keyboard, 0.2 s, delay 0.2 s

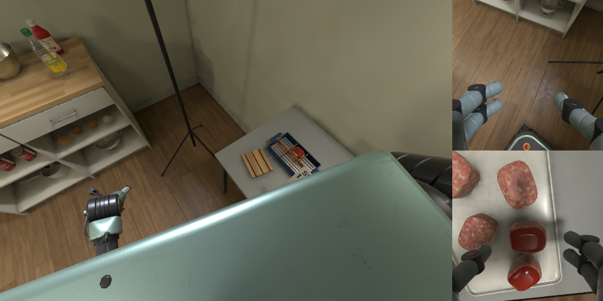R 658 792 182, 0 100 1, 86 -1 51, 86, tips 0 -52 145, 12 51 147, -12 51 146. L -429 708 149, -41 87 28, 57 0 82, 59, tips 0 39 145, 12 -37 147, -12 -38 147. Base. Camera 877, 0 89 46, 100 0 0

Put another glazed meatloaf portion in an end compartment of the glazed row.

R> f1 x7 thumb 0 7 0 index 0 -4 0 middle 0 -6 0
